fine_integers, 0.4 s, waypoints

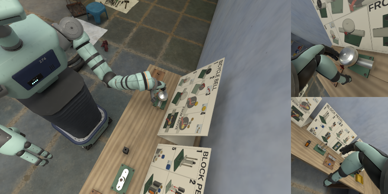R 457 -194 347, 0 0 -100, 100 0 0, 81, tips 13 -10 103, 18 89 104, 3 90 105. L 596 283 89, 1 0 -100, -35 -94 0, 60, tips 11 -4 104, 17 -78 105, 3 -75 105. Base. Camera 708 -103 751, -20 43 -88, 84 54 7
45702,-19394,34658,-22198,-22208,26,8060,1260,-1033,10330,1784,8897,10429,338,8961,10529,59616,28344,8946,-30896,5512,-99,5962,1119,-430,10427,1668,-7761,10520,333,-7543,10501,0,0,0

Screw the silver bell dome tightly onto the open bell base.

45830,-19480,34584,-22197,-22212,24,8060,1258,-1031,10331,1785,8896,10429,337,8961,10529,66681,27501,8945,-30923,5531,-37,5888,1232,-351,10434,1811,-7398,10551,331,-7562,10503,0,0,0
